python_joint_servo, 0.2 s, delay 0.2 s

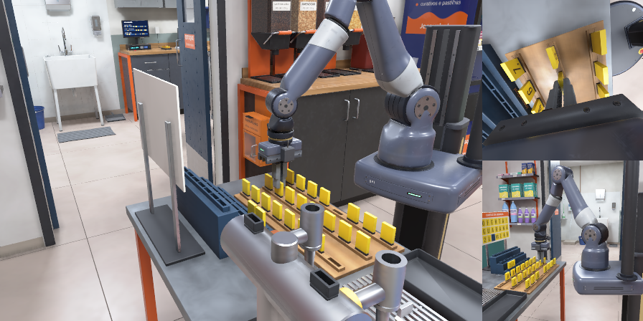R joints 32 37 105 0 37 -107, 382 -199 856, 0 0 -100, -96 26 0, 7. Torso joints 501. Base. Camera 1112 414 1281, -65 -68 -35, -72 69 -1
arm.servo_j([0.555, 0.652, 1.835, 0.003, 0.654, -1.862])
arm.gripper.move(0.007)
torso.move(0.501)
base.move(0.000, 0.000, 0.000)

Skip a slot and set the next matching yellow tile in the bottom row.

arm.servo_j([0.546, 0.574, 1.798, 0.002, 0.768, -1.852])
arm.gripper.move(0.000)
